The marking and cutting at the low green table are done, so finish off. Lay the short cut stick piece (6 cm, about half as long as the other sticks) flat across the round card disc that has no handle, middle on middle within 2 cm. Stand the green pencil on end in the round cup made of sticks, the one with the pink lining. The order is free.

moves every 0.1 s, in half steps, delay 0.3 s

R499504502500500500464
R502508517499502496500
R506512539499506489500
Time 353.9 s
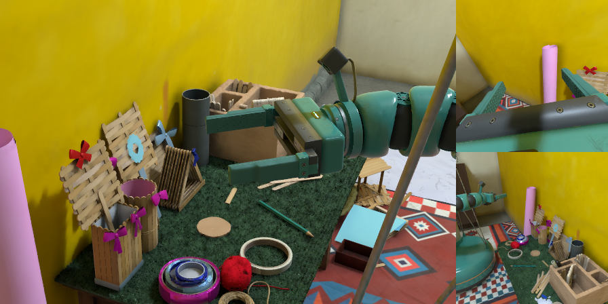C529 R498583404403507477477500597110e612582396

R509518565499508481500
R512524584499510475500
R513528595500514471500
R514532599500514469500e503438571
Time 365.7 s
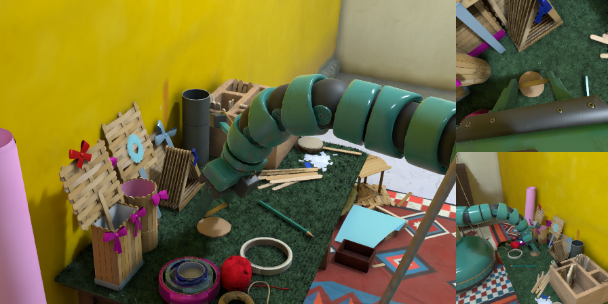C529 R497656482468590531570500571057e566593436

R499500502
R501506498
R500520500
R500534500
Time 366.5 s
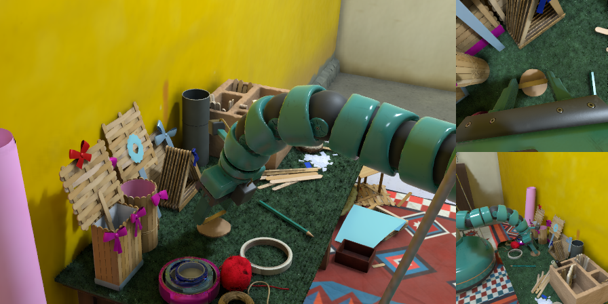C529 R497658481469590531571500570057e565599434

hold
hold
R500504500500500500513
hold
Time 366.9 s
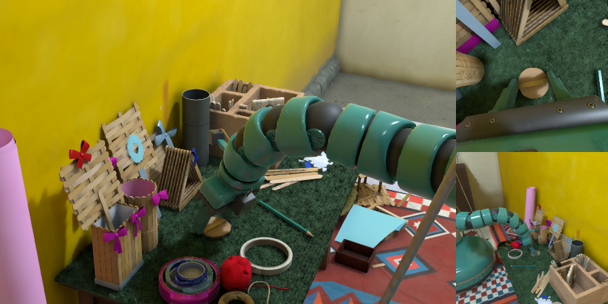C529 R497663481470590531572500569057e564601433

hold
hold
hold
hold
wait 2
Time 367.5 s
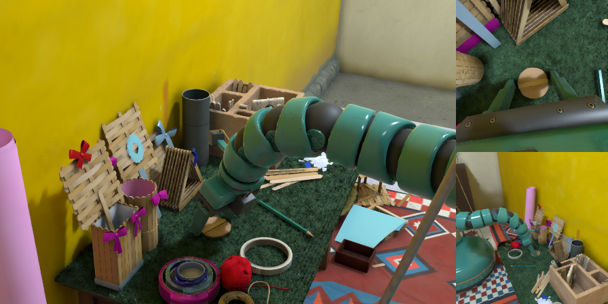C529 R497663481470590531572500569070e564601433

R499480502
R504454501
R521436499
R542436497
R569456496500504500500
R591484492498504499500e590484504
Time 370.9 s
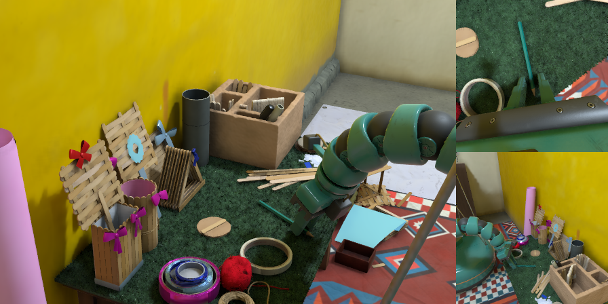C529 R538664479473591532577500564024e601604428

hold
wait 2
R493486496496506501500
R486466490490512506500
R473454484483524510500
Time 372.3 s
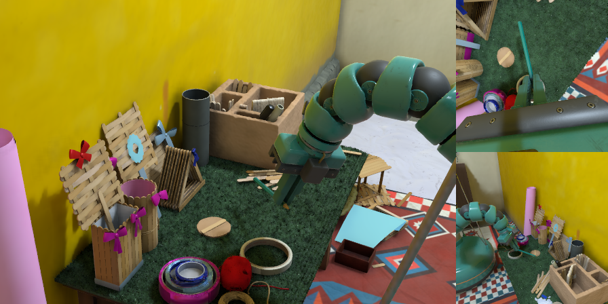C529 R525643472467593516592528526007e592599434

R443444489468540518500e473466530
R444448491468540518500
R446452492468540518500
R447454496470542519500
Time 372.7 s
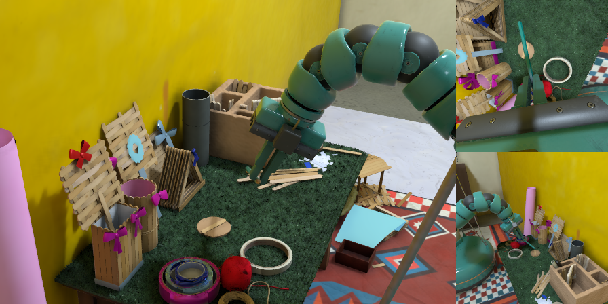C529 R514630468459591506590541488007e587590442

R449458498471542517500
R449464498469540516500
R452468499468540518500
R456470502470542519500
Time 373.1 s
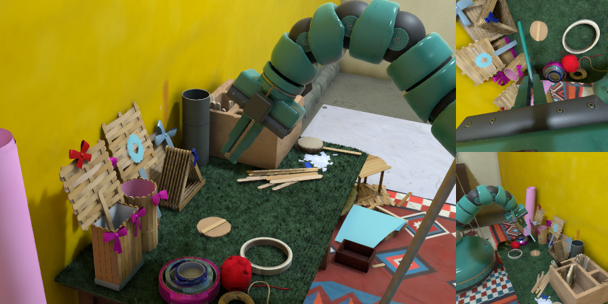C529 R502618466448586499575545452007e580588445

R459474505470542519500
R461478506470540519500e479512492
R463482506470540519500
R469484508469542516500
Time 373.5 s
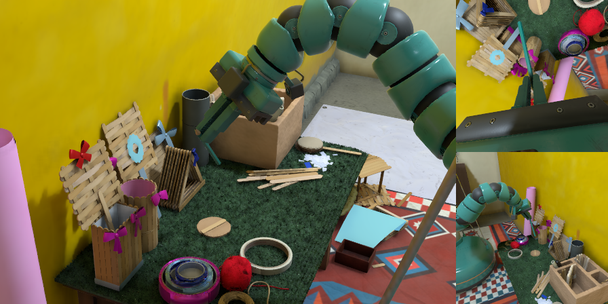C529 R491610466437578498550538422007e575588446

R473488507469542516500
R475490508471540517500
R479494507473536515500
R482498499480528513500
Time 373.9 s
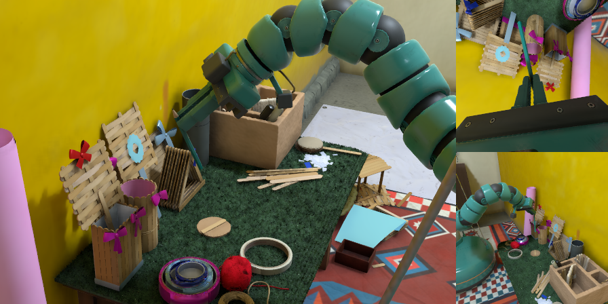C529 R483606467428569501519522404007e571591443

R481500493487520509500
R488500497493510504500
hold
hold
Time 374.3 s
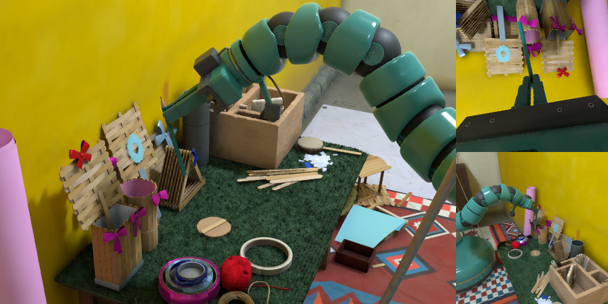C529 R478604468422562508492503400007e569595440

R500502500
R496502501
R479502502
R459504505
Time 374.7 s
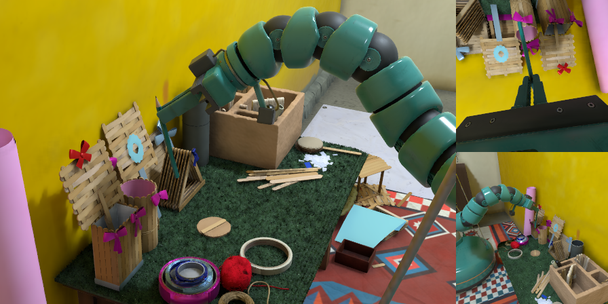C529 R477603467421561510487499401007e568595439

R442510507
R438520508
R451540505
R471562507
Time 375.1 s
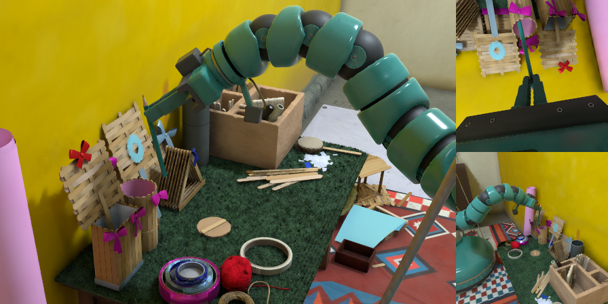C529 R472603467421561509488499401007e564594439

R491572504
R503578503
R508578502
R508576502
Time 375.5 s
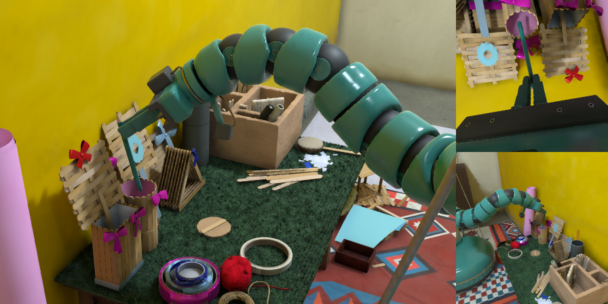C529 R461613469421561509488499401007e556596438

R506566502
R504554499
R502536501
R503526503
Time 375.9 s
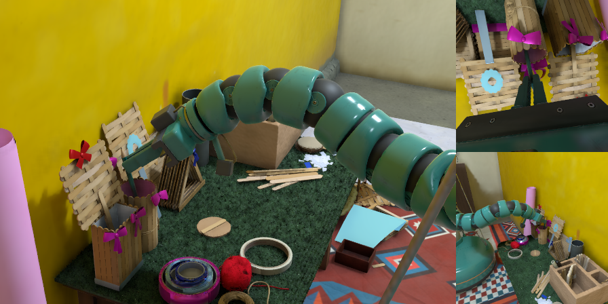C529 R462629469421561509488499401007e558604434

R503516503
hold
hold
R500502500500500500511
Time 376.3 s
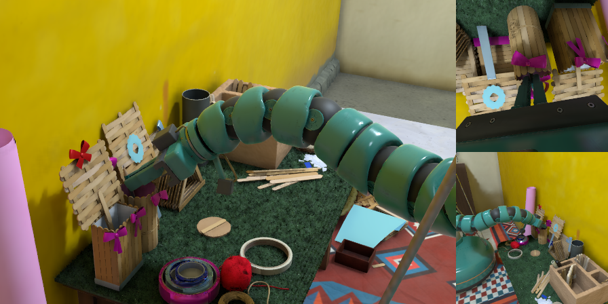C529 R463636469421561510488500401007e558607432

hold
hold
hold
hold
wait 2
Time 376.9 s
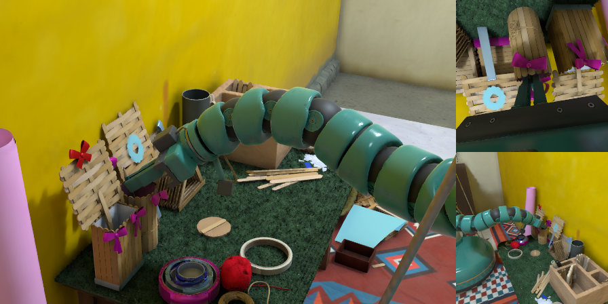C529 R463636469421561510488500401016e559608432

hold
R513490499
R528476497e522496502
R540462497
R545452496
R549454495
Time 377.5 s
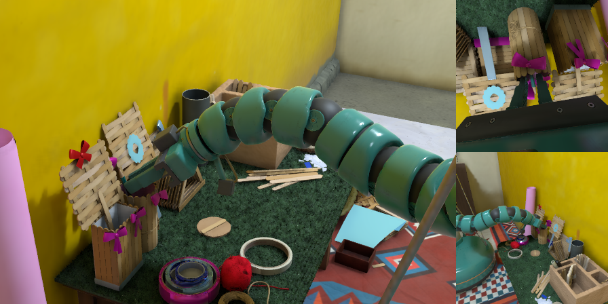C529 R463635469421561510487500401018e560607432

R545454494
R538462496
R530470496
R517484498
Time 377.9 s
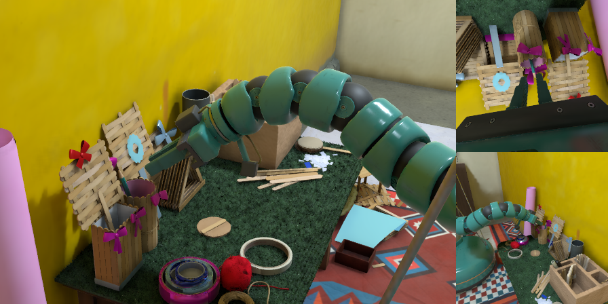C529 R473625468421561510487500401018e568605433

hold
hold
hold
hold
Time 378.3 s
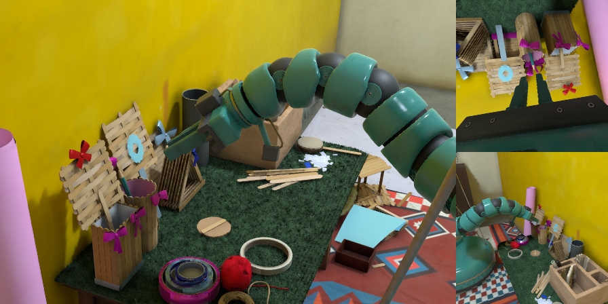C529 R480619467421561510487500401018e573603434

hold
hold
hold
hold
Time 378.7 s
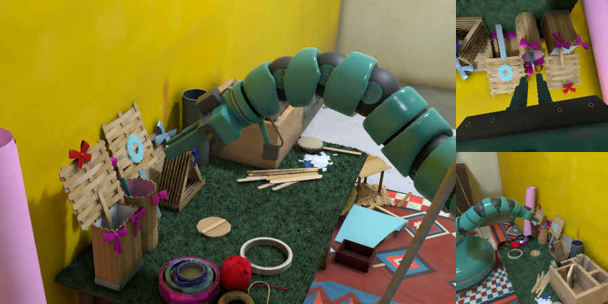C529 R479619467421561510487500401018e573603434

hold
hold
hold
hold
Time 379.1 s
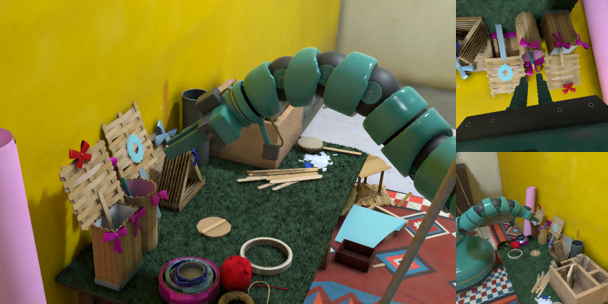C529 R479618467421561510488500401018e573603434

done
